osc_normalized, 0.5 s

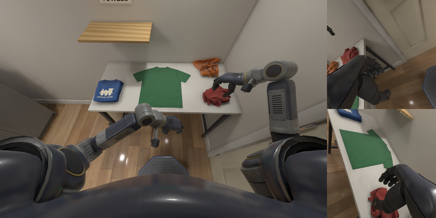R 468 -302 239, 0 0 -100, 79 61 0, 46, tips 15 18 124, 21 78 126, 4 79 125, -12 80 122, -27 82 109. L 285 -46 123, 0 0 -100, -13 99 0, 46, tips 15 -18 124, 21 -78 125, 4 -79 125, -12 -80 122, -27 -82 109. Base. Head 0 60. Camera 100 -1 695, 50 0 -87, 0 -100 0

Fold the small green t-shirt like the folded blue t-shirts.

[0.085, 0.231, -0.252, -0.002, 0.008, 0.539, -0.04, 0.000, 0.000, 0.000, 0.000, 0.000, -0.006, 0.000, 0.000, 0.000, 0.000, 0.000, 0.000, 0.000, 0.000, 0.000, -0.018, -0.050, -0.003, 0.006, 0.004, -0.025, -0.04, 0.000, 0.000, 0.000, 0.000, 0.000, 0.000, 0.000, 0.000, 0.000, 0.000, 0.000, 0.000, 0.000, 0.000, 0.000, 0.000, 0.000, 0.000, 0.000, 0.000]
